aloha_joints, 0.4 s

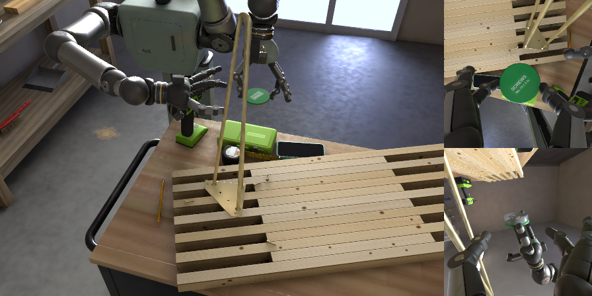R joints 102 -1 -97 70 6 35 14, 504 354 265, -26 96 -9, -96 -26 2, 96, tips 0 -58 145, 23 102 129, 0 56 147, -23 102 129. L joints 160 -12 117 99 63 50 -77, 477 450 278, 28 5 -96, 20 -98 0, 64, tips 0 45 145, 23 -79 145, 0 -37 146, -23 -82 144. Torso joints 647. Camera 1347 617 906, -70 -22 -69, -28 96 -1
[2.798, -0.215, 2.049, 1.736, 1.101, 0.866, -1.338, 0.51, 0.000, 0.045, 0.145, 0.023, -0.079, 0.145, 0.000, -0.037, 0.146, -0.023, -0.082, 0.144, 1.774, -0.018, -1.695, 1.217, 0.109, 0.613, 0.240, 0.76, 0.000, -0.058, 0.145, 0.023, 0.102, 0.129, 0.000, 0.056, 0.147, -0.023, 0.102, 0.129, 0.647]

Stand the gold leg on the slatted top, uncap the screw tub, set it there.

[2.799, -0.222, 2.045, 1.744, 1.097, 0.857, -1.337, 0.39, 0.000, 0.028, 0.143, 0.023, -0.080, 0.144, 0.000, -0.013, 0.141, -0.023, -0.083, 0.143, 1.761, -0.041, -1.691, 1.197, 0.121, 0.606, 0.224, 0.76, 0.000, -0.058, 0.145, 0.023, 0.103, 0.129, 0.000, 0.056, 0.146, -0.023, 0.103, 0.129, 0.647]
